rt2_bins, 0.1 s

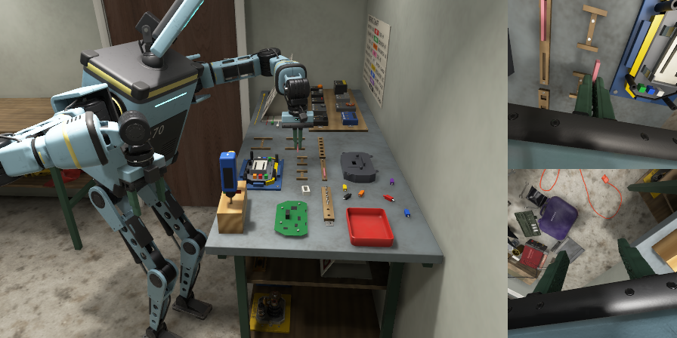R 352 -376 144, 1 0 -100, 17 99 0, 70. L 536 219 100, 1 1 -100, -94 -34 -1, 4. Base. Camera 988 -999 650, -42 79 -44, 89 44 -4

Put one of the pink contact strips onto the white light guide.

0 128 128 128 128 128 128 93 114 116 128 127 128 128 255 128 128 128
